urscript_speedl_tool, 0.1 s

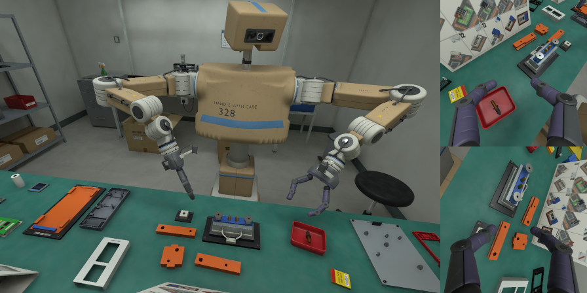R -87 480 502, 44 83 -35, 21 -47 -86, 59, tips 0 -38 146, 0 38 147. L 272 480 459, -60 70 -38, -63 -12 77, 60, tips 0 38 146, 0 -38 147. Base. Camera 641, 1 51 86, 100 -3 0

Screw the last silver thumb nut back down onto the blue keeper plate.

speedl(in_tool([-0.095, -0.052, -0.075, -0.39, 0.29, -0.02]), a=5) # right
rq_move(135) # right
set_thumb([0.000, 0.000, 0.000]) # right
set_index([0.000, 0.000, 0.000]) # right
speedl(in_tool([0.000, 0.000, 0.000, 0.00, 0.00, 0.00]), a=5) # left
rq_move(133) # left
set_thumb([0.000, 0.000, 0.000]) # left
set_index([0.000, 0.000, 0.000]) # left
set_base([0.000, 0.000, 0.00])
